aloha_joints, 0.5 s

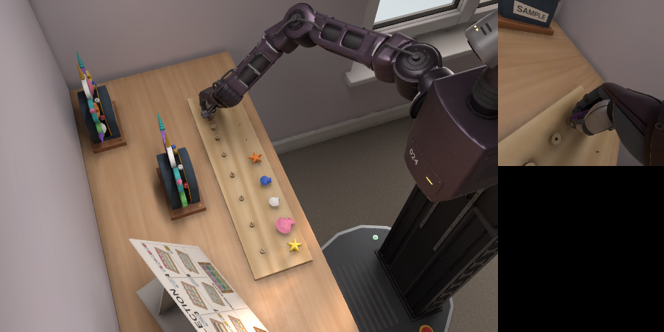R joints 68 67 -112 73 44 -52 114, 435 -538 42, 1 -1 -100, 27 -96 1, 6, tips 13 29 105, 20 48 106, 6 47 105, -8 34 52, -18 33 47. Torso joints 710. Base. Camera 642 391 1215, -18 -51 -84, -94 34 0
[1.184, 1.169, -1.952, 1.270, 0.777, -0.903, 1.995, 0.07, 0.013, 0.029, 0.105, 0.020, 0.048, 0.106, 0.006, 0.047, 0.105, -0.008, 0.034, 0.052, -0.018, 0.033, 0.047, 0.710, 0.000, 0.000, 0.000]

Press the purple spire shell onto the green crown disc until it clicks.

[1.255, 1.220, -1.933, 1.349, 0.803, -0.986, 1.883, 0.00, 0.014, 0.037, 0.103, 0.019, 0.043, 0.104, 0.005, 0.043, 0.103, -0.008, 0.034, 0.049, -0.018, 0.034, 0.045, 0.710, 0.000, 0.000, 0.000]
